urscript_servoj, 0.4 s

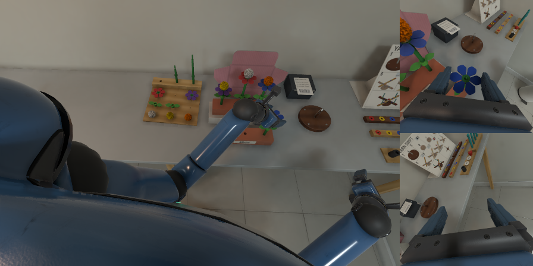R joints 30 -15 128 0 -58 -158, 454 -431 962, 71 -41 -57, -65 -70 -30, 94. L joints -26 14 104 11 -69 167, 593 -78 994, 60 -49 -63, -64 -77 0, 69. Torso joints 695. Base. Camera 91 26 1604, 45 19 -87, 39 -92 0
servoj([0.5245, -0.2606, 2.2365, 0.0012, -1.0168, -2.7626]) # right
rq_move(0) # right
servoj([-0.4501, 0.2467, 1.8203, 0.1994, -1.1999, 2.9135]) # left
rq_move(68) # left
set_torso([0.695])
set_base([0.000, 0.000, 0.0000])

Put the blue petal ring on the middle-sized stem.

servoj([-0.4520, 0.2399, 1.8035, 0.1998, -1.1764, 2.9100]) # left
rq_move(30) # left
set_base([0.000, 0.000, 0.0001])
